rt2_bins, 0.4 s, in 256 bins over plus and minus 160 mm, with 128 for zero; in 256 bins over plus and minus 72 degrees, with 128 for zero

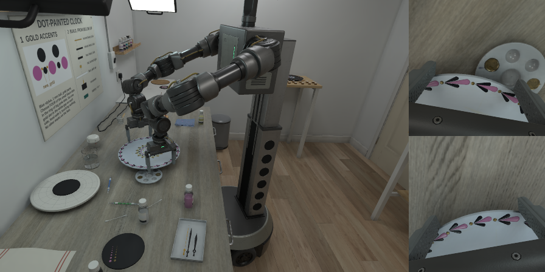R 575 -81 806, 0 -2 -100, -95 -31 1, 110. L 481 208 805, 0 2 -100, 95 31 0, 110. Base. Camera 534 1137 1436, -23 -86 -46, -97 23 5

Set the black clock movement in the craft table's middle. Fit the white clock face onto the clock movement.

0 128 128 128 128 128 128 1 128 128 128 128 128 128 0 128 128 128
